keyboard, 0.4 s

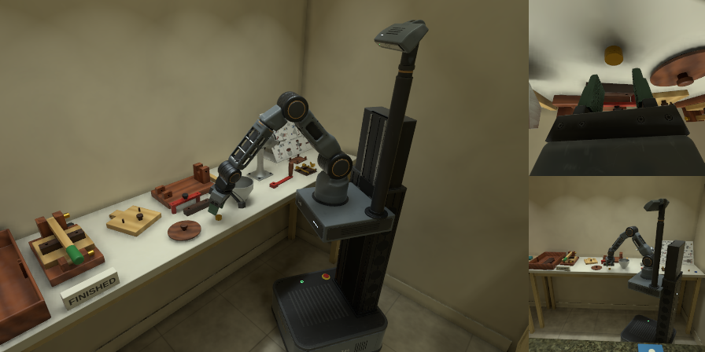R -189 690 1091, -34 93 13, -34 1 -94, 46. Base. Camera 745, 1 44 90, 100 -2 0

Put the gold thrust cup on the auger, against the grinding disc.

> f7
